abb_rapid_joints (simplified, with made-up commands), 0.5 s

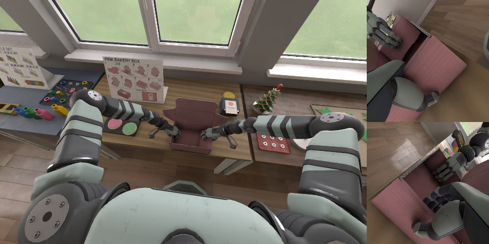R joints 95 36 40 98 5 -16 -113, 433 -103 59, 2 7 -100, 5 100 7, 36, tips 12 17 103, 17 65 105, 3 66 105, -11 67 102. L joints 92 29 36 89 4 -20 -115, 441 113 20, 1 0 -100, 4 100 0, 6, tips 13 -31 102, 18 -49 105, 4 -50 104, -10 -58 101. Torso joints 756. Base. Head 7 58. Camera 119 7 734, 53 7 -85, 12 -99 0
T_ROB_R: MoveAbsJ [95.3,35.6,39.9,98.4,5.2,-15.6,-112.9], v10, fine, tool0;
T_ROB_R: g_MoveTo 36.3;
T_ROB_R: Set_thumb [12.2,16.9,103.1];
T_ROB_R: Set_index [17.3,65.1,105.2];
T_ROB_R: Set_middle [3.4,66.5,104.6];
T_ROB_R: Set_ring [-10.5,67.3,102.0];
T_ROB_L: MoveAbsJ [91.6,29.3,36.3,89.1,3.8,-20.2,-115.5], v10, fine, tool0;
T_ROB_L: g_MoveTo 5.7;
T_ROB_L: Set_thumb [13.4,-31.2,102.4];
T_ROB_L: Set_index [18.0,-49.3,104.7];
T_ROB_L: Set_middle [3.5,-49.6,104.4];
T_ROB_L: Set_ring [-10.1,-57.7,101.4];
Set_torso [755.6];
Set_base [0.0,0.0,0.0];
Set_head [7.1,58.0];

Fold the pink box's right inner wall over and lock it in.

T_ROB_R: MoveAbsJ [93.8,32.8,39.1,95.9,6.3,-14.5,-112.4], v40, fine, tool0;
T_ROB_R: g_MoveTo 1.0;
T_ROB_R: Set_thumb [14.6,41.5,96.6];
T_ROB_R: Set_index [17.5,49.8,102.3];
T_ROB_R: Set_middle [3.4,55.9,102.9];
T_ROB_R: Set_ring [-10.5,59.9,102.0];
T_ROB_L: MoveAbsJ [91.0,29.1,36.2,88.3,3.7,-20.6,-115.5], v10, fine, tool0;
T_ROB_L: g_MoveTo 0.0;
T_ROB_L: Set_thumb [14.0,-37.3,100.6];
T_ROB_L: Set_index [17.3,-46.6,103.7];
T_ROB_L: Set_middle [3.6,-48.0,103.9];
T_ROB_L: Set_ring [-10.1,-58.4,101.1];
Set_torso [754.5];
Set_base [0.1,0.1,0.0];
